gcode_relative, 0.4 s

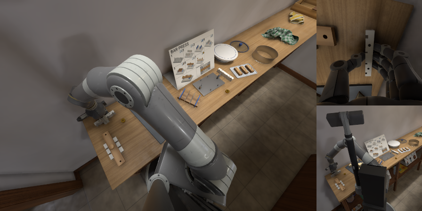R 159 618 31, 2 4 -100, 48 87 5, 16, tips 0 -22 176, 30 17 178, 0 17 178, -30 18 178. Base. Camera 1 179 755, 44 16 -88, 34 -94 0

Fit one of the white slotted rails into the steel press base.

G91 G1 X0.0 Y0.2 Z16.5 A0.0 B0.0 C0.0 S0.6
M100 (ring) 0.0 -1.0 0.6
